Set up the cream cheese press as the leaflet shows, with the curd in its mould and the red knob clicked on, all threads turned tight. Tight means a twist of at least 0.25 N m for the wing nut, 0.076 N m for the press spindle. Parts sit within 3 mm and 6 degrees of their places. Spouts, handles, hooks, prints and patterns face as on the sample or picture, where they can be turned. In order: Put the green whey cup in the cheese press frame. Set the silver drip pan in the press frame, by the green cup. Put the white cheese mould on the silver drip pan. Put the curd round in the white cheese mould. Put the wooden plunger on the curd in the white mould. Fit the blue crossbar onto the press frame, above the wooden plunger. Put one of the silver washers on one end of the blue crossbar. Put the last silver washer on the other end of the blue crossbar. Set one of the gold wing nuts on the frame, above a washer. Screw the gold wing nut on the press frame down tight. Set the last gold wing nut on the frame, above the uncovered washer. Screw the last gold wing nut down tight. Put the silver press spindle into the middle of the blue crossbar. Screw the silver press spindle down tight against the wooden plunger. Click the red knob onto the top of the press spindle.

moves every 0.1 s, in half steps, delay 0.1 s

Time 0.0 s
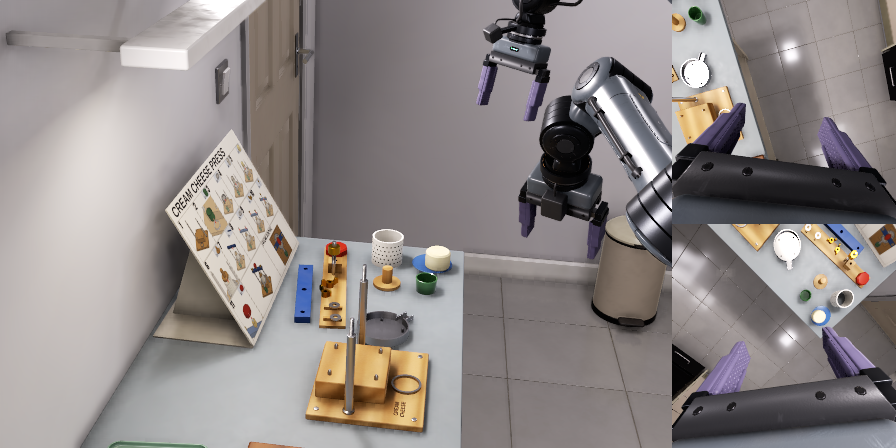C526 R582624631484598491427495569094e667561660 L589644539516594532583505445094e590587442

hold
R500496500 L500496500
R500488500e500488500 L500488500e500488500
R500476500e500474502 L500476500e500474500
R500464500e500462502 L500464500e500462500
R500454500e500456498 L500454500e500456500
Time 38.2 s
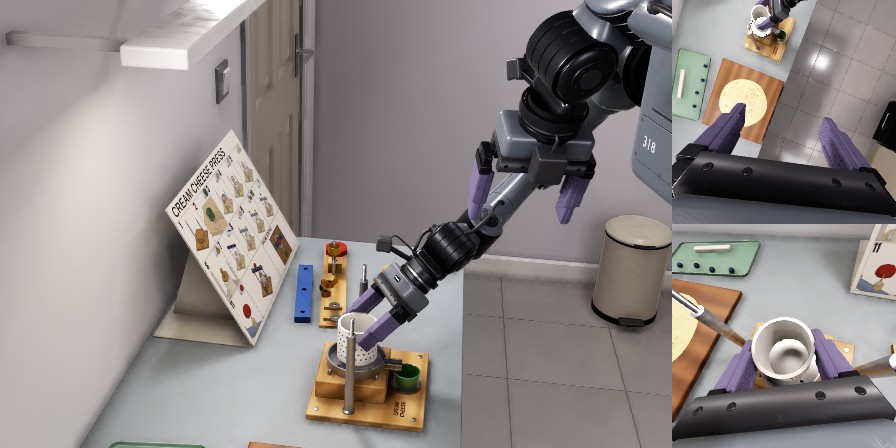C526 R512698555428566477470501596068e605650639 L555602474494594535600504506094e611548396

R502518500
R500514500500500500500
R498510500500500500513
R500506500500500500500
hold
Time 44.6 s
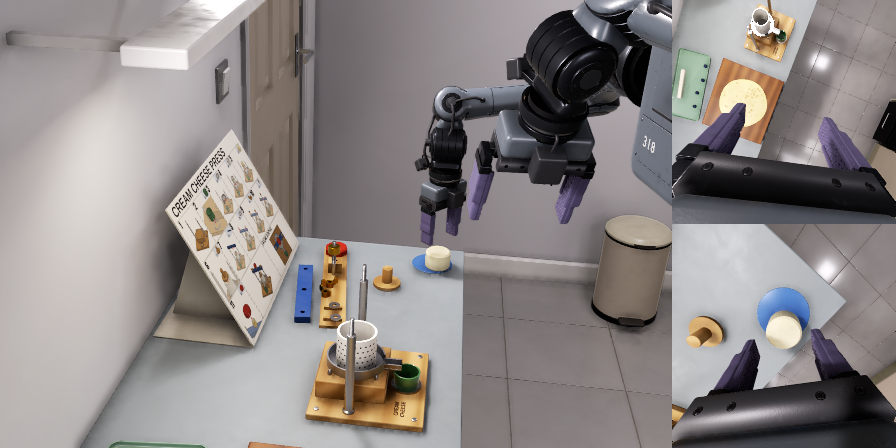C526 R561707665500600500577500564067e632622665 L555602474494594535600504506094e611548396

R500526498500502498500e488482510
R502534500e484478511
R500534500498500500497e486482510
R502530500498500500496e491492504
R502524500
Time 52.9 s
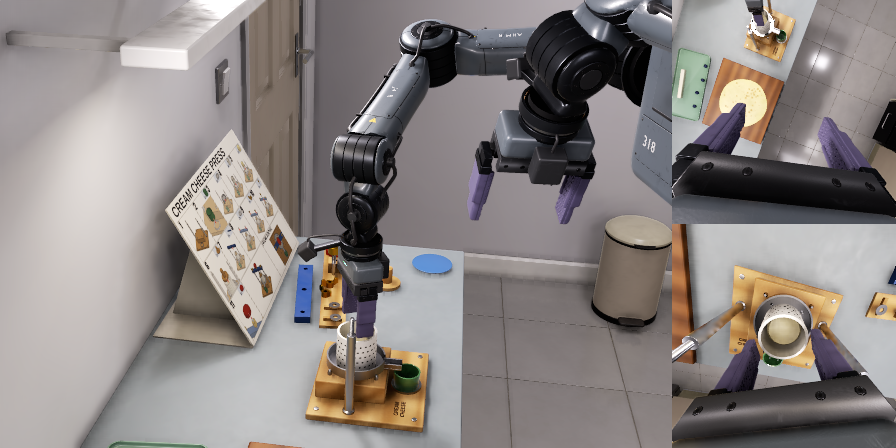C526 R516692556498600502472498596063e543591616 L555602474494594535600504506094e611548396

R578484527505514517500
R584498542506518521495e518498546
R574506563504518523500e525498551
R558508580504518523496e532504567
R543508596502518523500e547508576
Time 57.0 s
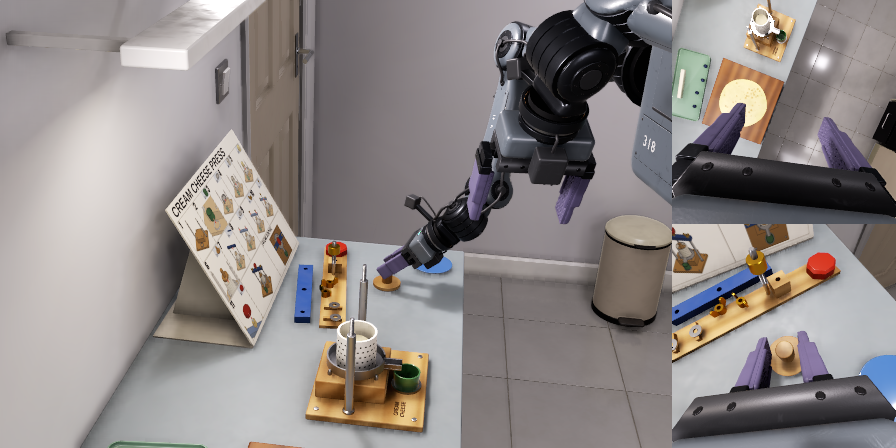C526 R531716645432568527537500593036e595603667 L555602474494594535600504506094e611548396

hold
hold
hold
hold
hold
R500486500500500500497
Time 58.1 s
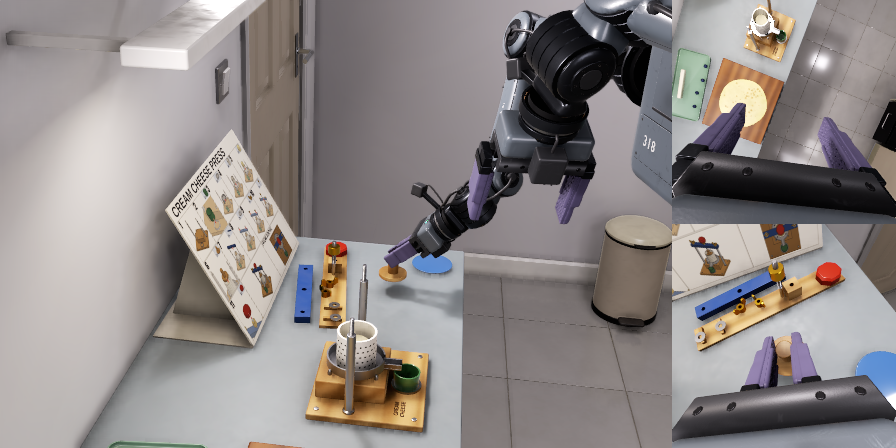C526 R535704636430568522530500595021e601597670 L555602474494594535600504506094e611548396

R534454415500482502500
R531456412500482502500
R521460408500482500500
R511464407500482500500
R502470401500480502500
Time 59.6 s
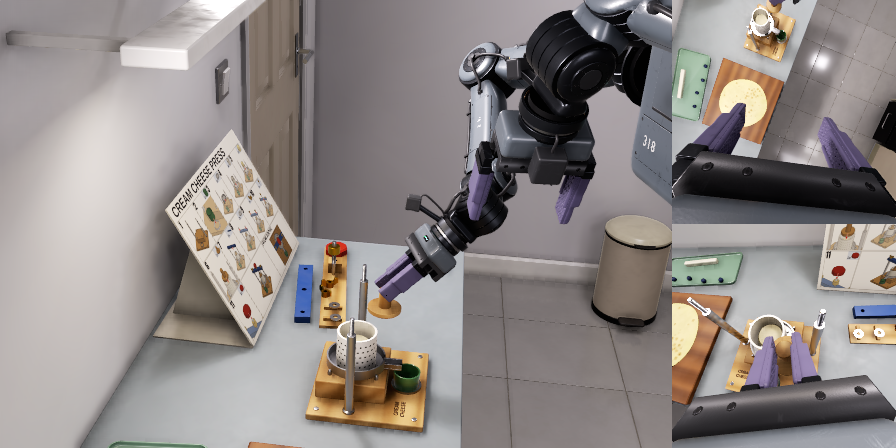C526 R520683563427566484479500598021e575612653 L555603474494594535600504506094e611548396

R443500447500484498500
R464510467500488500500
R485520485
R498518498500496500500
hold
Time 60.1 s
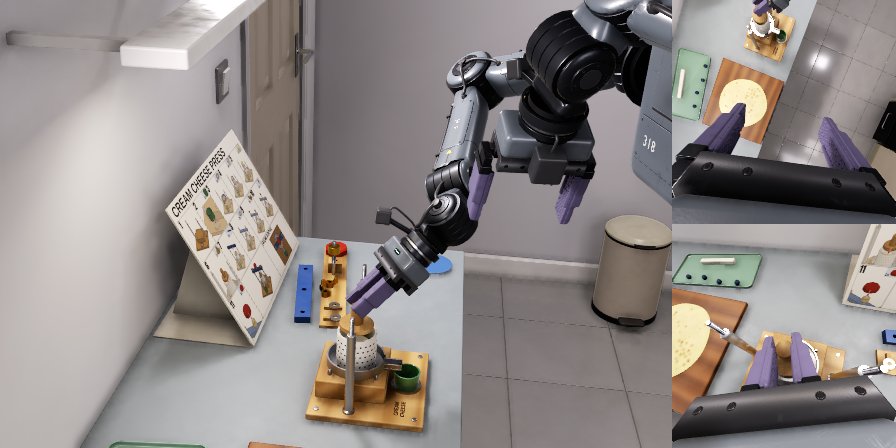C526 R512686554429567477470501595021e571615648 L555602474494594535600504506094e611548396

R500500502500500500500
hold
hold
hold
R500502500500500498500
R502504500501500496500
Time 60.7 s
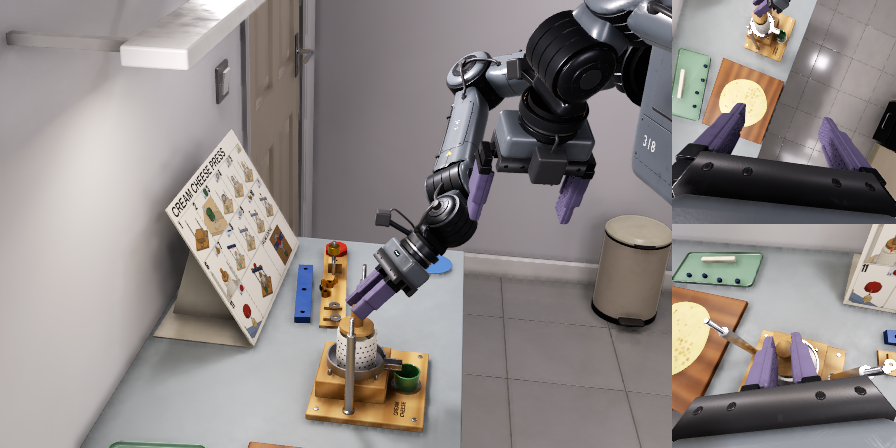C526 R512686555429567477470501595021e571615648 L555602474494594535600504506094e611548396

R500506500
R500508500
R500512500
R500512500
hold
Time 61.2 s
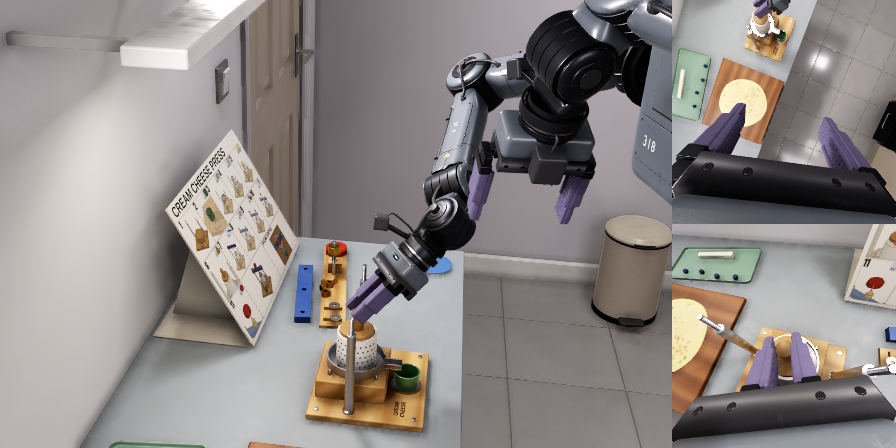C526 R512689555430568478470501595021e570615648 L555602474494594535600504506094e611548396

R502502500
hold
hold
R500508500
R500516500
R500520500
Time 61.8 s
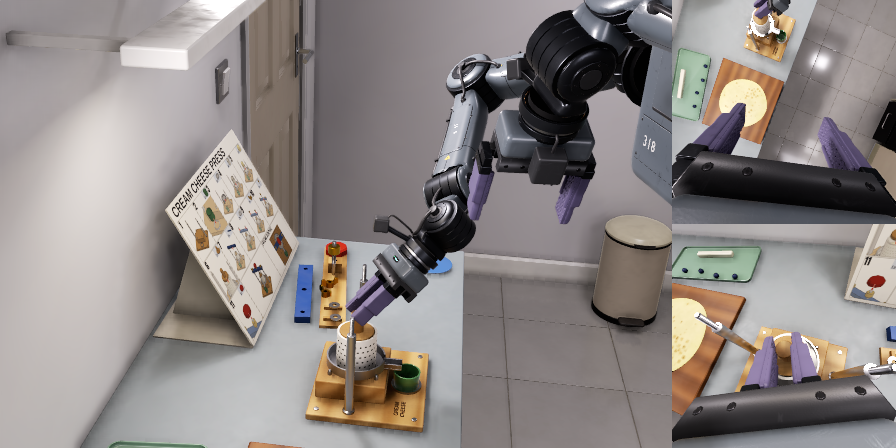C526 R512690555430568478470501595021e570616647 L555602474494594535600504506094e611548396

R500520500500500500513
hold
hold
R498500502
hold
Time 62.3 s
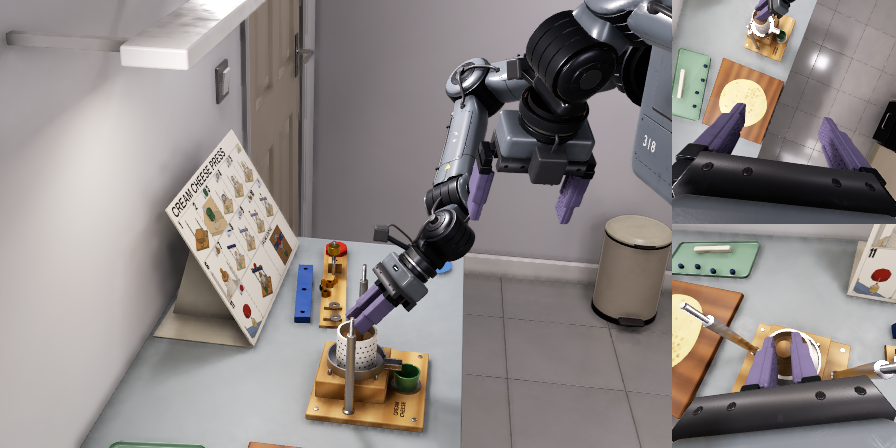C526 R512694555430568477470501595028e570617646 L555602474494594535600504506094e611548396

R500500500
hold
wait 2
R502486500
R503470505500498500500
R491450517502490498500
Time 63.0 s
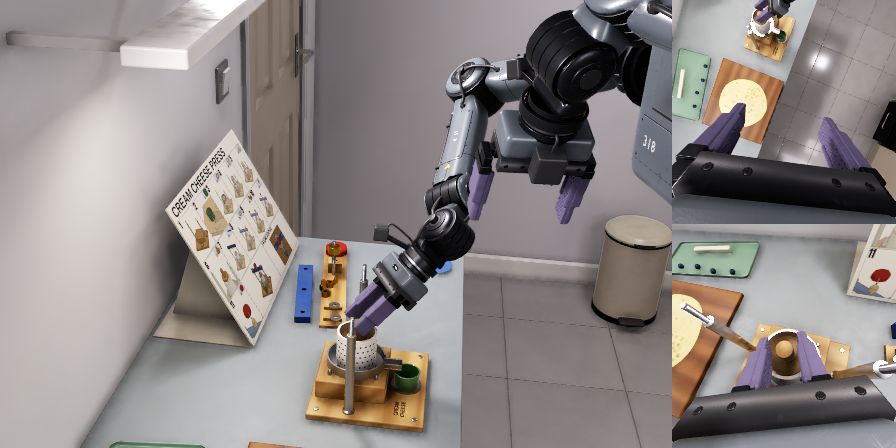C526 R512691555430568477470501595034e571616648 L555602474494594535600504506094e611548396

R474438528503482494500
R457436543503474493500
R449442554503468493500
R448450561504464491500
R449458566506464491503
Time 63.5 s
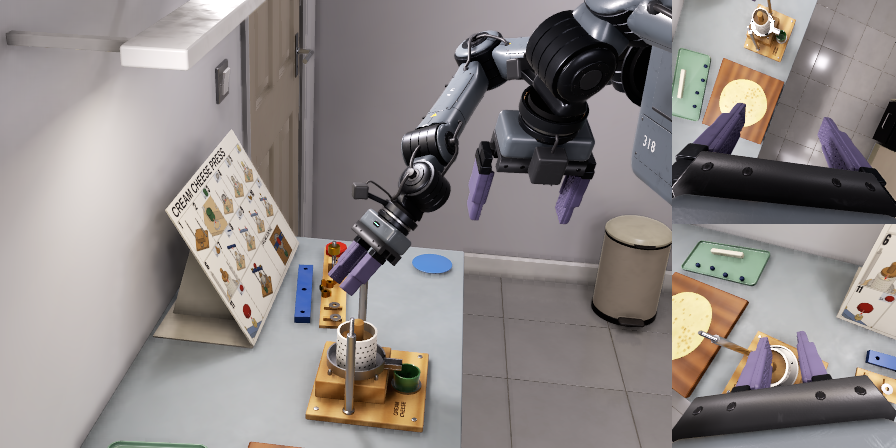C526 R503676565440572465449500586034e576601658 L555602474494594535600504506094e611548396

R452468572505466493500
R457478579505466493500
R462492584505464493500e503474507
R468502586505464493500
R476520585507466495500
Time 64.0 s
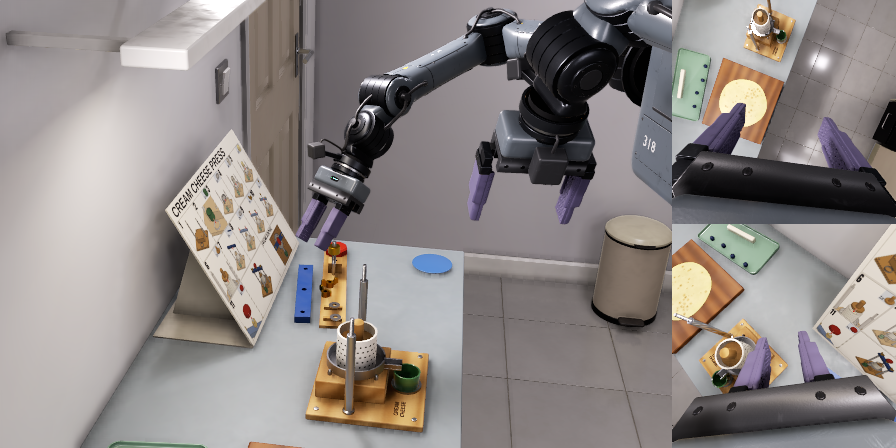C526 R491670587460578452424500565037e578594661 L555603474494594535600504506094e611548396

R483538578507466495500
R489554569509464496500
R494566564509466496500
R503578562509466498500
R507586560509466498500
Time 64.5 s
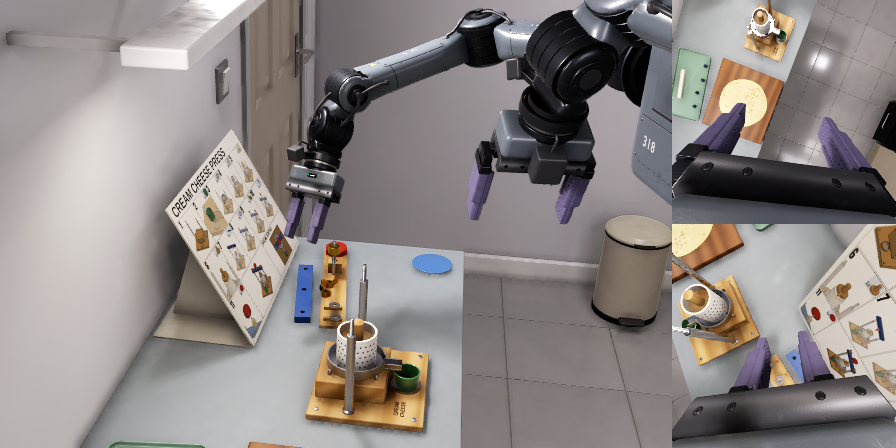C526 R487683607480583448407500537037e570597654 L555602474494594535600504506094e611548396

R506588556509466498500
R504586554509468498500
R505580548509470498500
R504572542508474500500e455536426
R500556524506482501500
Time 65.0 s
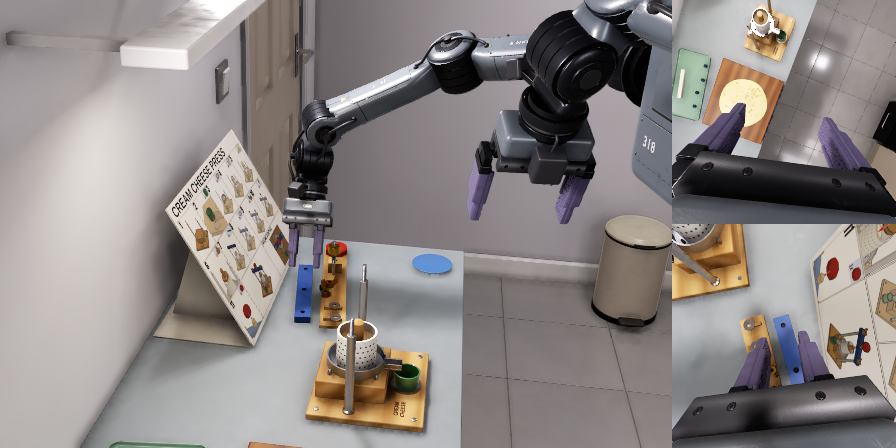C526 R489706621498586450400501507037e555606635 L555602474494594535600504506094e611548396

R500536510504492501500
R500520500502498500500
hold
hold
hold
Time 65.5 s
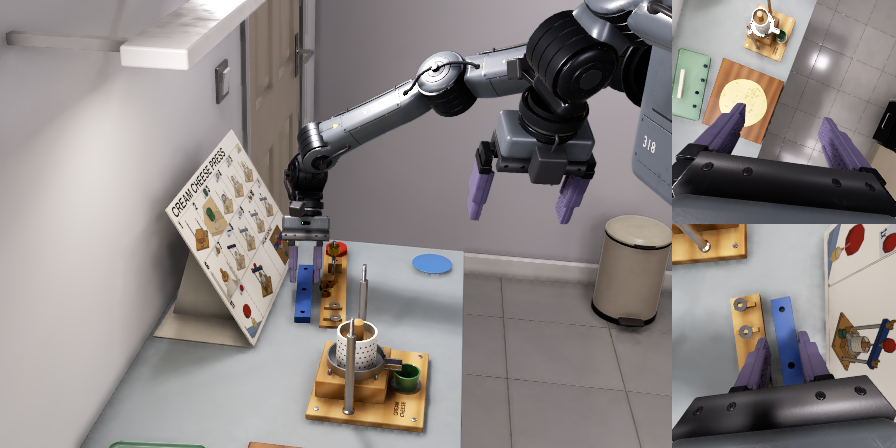C526 R489713623500588452400501500037e554610630 L555602474494594535600504506094e611548396

hold
R500512500
R498526498502498500500
R499536494
R499534496
R498530498
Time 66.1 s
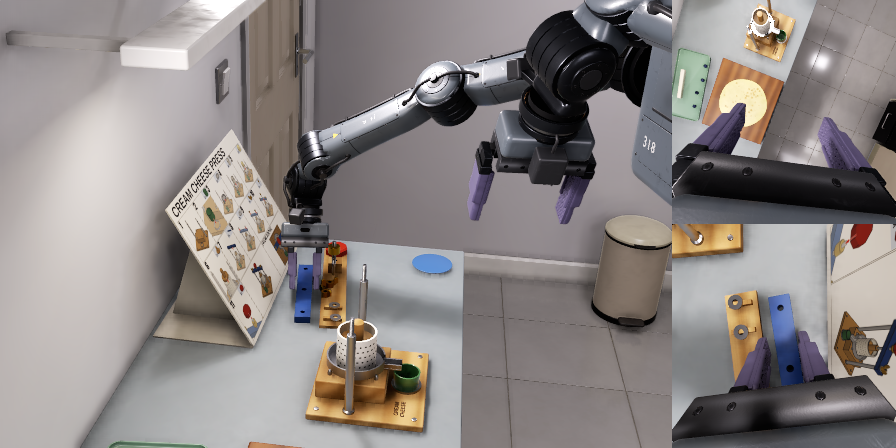C526 R489719622501588452400501499037e553617624 L555602474494594535600504506094e611548396

R498526498
R500516498
hold
hold
R498498500500500500482
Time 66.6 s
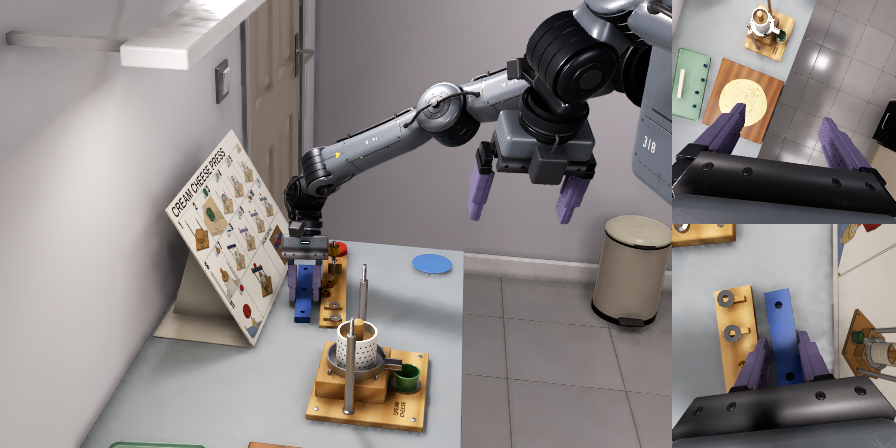C526 R489723622501588452400501500037e554621620 L555602474494594535600504506094e611548396

hold
R500500500
hold
hold
hold
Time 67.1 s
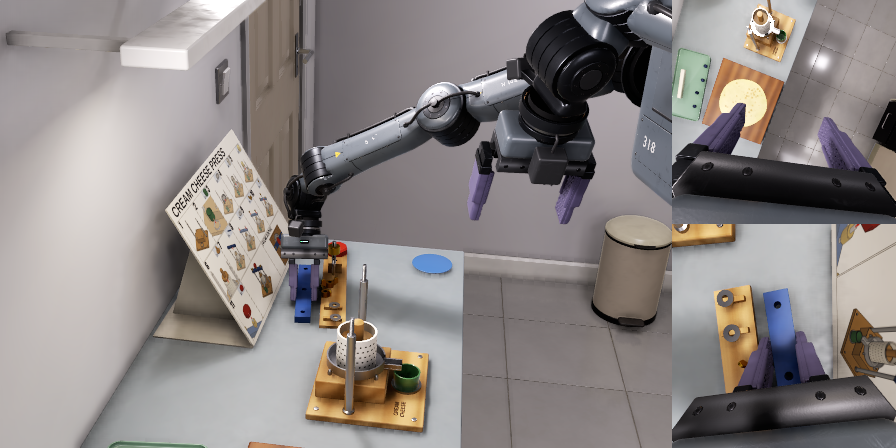C526 R489723622501588452400501499030e554621620 L555602474494594535600504506094e611548396

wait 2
R500488500
R500470498e497448546
R502444490500502500500e502418574
R506420479
R509410465500502500500
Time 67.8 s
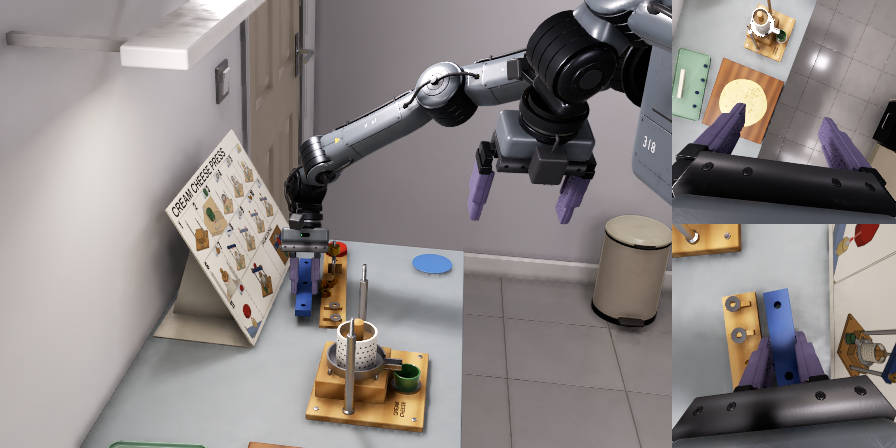C526 R490715621500588452400500501030e555606634 L555602474494594535600504506094e611548396

R512408457500504500500
R514406456
R514406456500502498500
R513408454500504498500
R513410452498504500500
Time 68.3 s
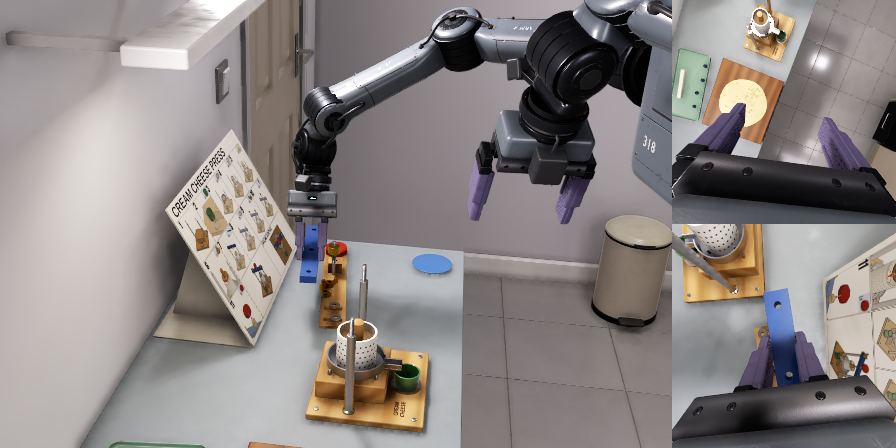C526 R493689609498588453400500504030e562589648 L555602474494594535600504506094e611548396

R517416444498502500500
R520428435500502500500
R523444421500504500500
R527462411498504498500
R528478406498504498500
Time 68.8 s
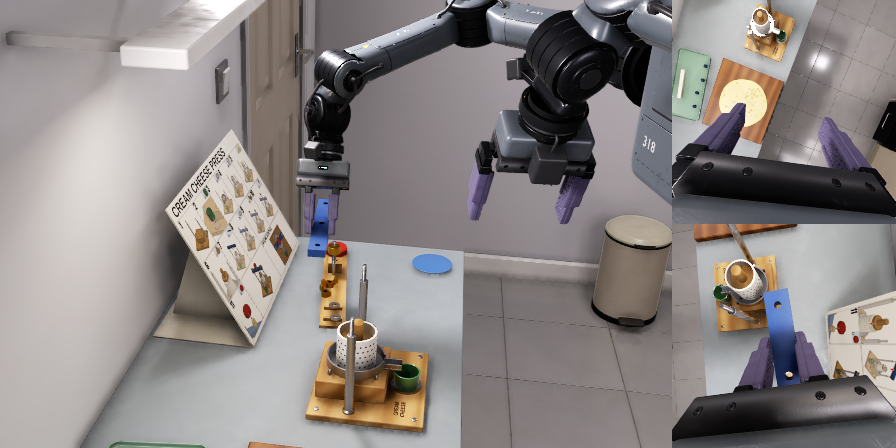C526 R498670591497588453400500507030e566583652 L555602474494594535600504506094e611548396

R529490402500504500500
R531498402
R531500402500504500500
R530500404
R529502408500504500500
